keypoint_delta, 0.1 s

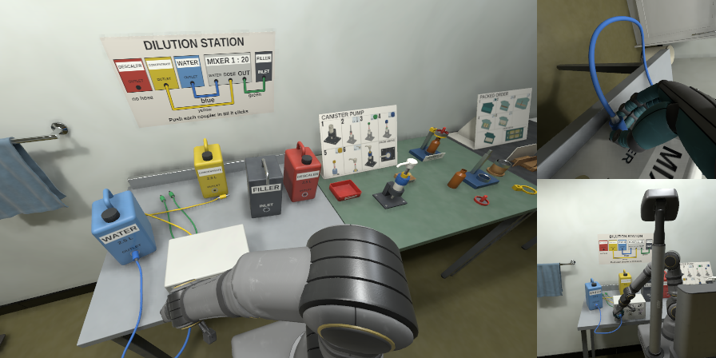R -212 609 204, 13 83 54, -92 30 -25, 12, tips 12 27 104, 21 50 106, 5 51 105. Base. Camera 659, 0 65 76, 100 0 0

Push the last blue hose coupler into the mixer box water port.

R479510498529484505553485512t499520493i497489496m500490496 B500500500
